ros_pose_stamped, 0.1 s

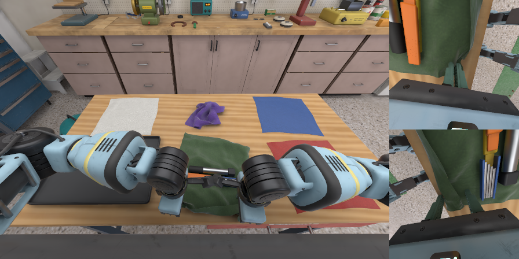R 287 -138 876, 0 -2 -100, 100 -10 1, 51. L 303 49 875, -1 -1 -100, -99 16 0, 5. Base. Head 0 49. Camera 165 0 1363, 66 0 -75, 0 -100 0
right_pose: {position: {x: 0.2867, y: -0.1378, z: 0.8762}, orientation: {x: 0.740, y: 0.672, z: -0.004, w: 0.008}}
right_gripper: {position: 0.0512}
left_pose: {position: {x: 0.3034, y: 0.0491, z: 0.8750}, orientation: {x: 0.647, y: -0.763, z: 0.002, w: 0.006}}
left_gripper: {position: 0.0046}
base: {forward: 0.0000, left: 0.0000, turn_left: 0.000}
head: {pan: -0.001, tilt: 0.849}

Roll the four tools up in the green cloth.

right_pose: {position: {x: 0.2852, y: -0.1373, z: 0.8752}, orientation: {x: 0.740, y: 0.672, z: -0.005, w: 0.008}}
right_gripper: {position: 0.0432}
left_pose: {position: {x: 0.3036, y: 0.0493, z: 0.8738}, orientation: {x: 0.647, y: -0.762, z: 0.003, w: 0.005}}
left_gripper: {position: 0.0059}
base: {forward: 0.0001, left: 0.0001, turn_left: 0.000}
